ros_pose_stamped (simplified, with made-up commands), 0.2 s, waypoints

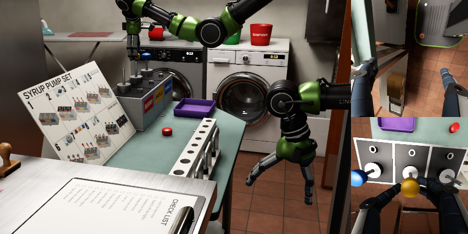R 705 -363 1048, 0 0 -100, -13 99 0, 29, tips 0 -23 145, 12 23 146, -12 23 146. L 130 219 846, 25 0 -97, -97 3 -25, 126, tips 0 75 145, 12 -74 147, -12 -74 147. Base. Camera 181 1076 1340, 23 -91 -34, -97 -24 -1
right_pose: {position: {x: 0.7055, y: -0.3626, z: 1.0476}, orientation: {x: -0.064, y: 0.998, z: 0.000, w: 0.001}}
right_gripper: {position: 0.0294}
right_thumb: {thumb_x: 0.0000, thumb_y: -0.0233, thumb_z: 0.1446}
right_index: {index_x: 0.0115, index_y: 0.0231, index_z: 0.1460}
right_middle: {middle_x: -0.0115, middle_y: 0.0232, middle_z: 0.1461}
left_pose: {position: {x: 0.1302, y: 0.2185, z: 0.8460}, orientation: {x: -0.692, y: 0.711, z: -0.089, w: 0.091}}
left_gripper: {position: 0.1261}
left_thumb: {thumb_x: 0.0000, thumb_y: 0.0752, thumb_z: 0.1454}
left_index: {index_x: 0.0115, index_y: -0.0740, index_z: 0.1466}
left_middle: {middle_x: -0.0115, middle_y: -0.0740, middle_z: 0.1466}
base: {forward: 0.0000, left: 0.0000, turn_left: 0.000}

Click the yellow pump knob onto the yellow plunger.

right_pose: {position: {x: 0.7034, y: -0.3619, z: 1.0390}, orientation: {x: -0.064, y: 0.998, z: 0.000, w: 0.001}}
right_gripper: {position: 0.0144}
right_thumb: {thumb_x: 0.0000, thumb_y: -0.0156, thumb_z: 0.1425}
right_index: {index_x: 0.0115, index_y: 0.0161, index_z: 0.1440}
right_middle: {middle_x: -0.0115, middle_y: 0.0162, middle_z: 0.1441}
left_pose: {position: {x: 0.1303, y: 0.2185, z: 0.8460}, orientation: {x: -0.692, y: 0.711, z: -0.089, w: 0.091}}
left_index: {index_x: 0.0115, index_y: -0.0741, index_z: 0.1465}
left_middle: {middle_x: -0.0115, middle_y: -0.0741, middle_z: 0.1465}
base: {forward: 0.0000, left: 0.0001, turn_left: 0.000}
